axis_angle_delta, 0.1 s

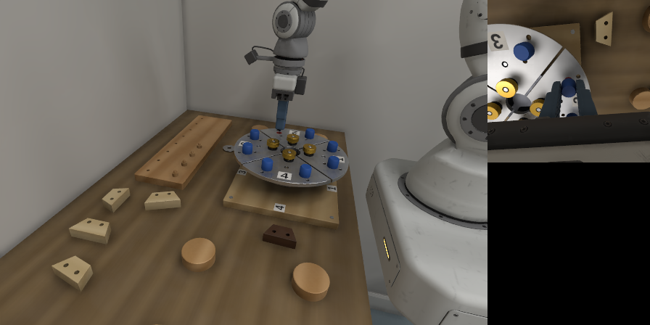R 382 -183 124, 0 0 -100, -1 -100 0, 20. Base. Camera 334 476 388, 17 -84 -51, -97 -23 6

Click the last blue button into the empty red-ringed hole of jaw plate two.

position: 0.0 0.0 -0.4; gripper: 0.0
base: 0.0 0.0 0.0
